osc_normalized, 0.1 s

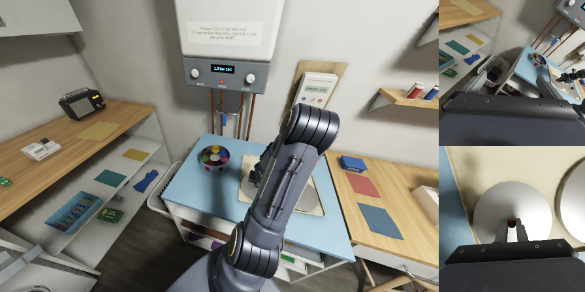R 236 -512 809, 14 -25 -96, -87 -49 0, 17. L 396 230 1088, 58 -70 -41, -61 -71 35, 110. Base. Head -41 41. Camera 35 -56 1487, 56 -50 -66, -66 -75 0

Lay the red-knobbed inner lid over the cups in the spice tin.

[0.013, 0.002, 0.106, 0.000, 0.000, 0.000, 0.87, 0.000, 0.000, 0.000, 0.000, 0.000, 0.000, -1.00, 0.000, 0.000, 0.000, 0.000, 0.000]
